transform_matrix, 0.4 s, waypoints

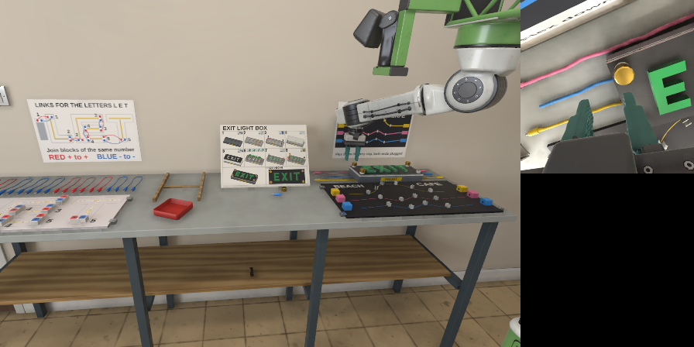R 941 28 102, 0 0 -100, -18 -98 0, 38. Base. Camera -380 633 537, 93 -10 -36, -10 -100 2
matrix: 0.984 -0.177 0.001 0.941 -0.177 -0.984 0.003 0.028 0.000 -0.003 -1.000 0.102; gripper: 0.038
base: 0.000 0.000 0.000

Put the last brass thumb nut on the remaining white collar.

matrix: 0.991 -0.137 -0.004 0.861 -0.137 -0.991 0.002 0.152 -0.004 -0.002 -1.000 0.103; gripper: 0.050
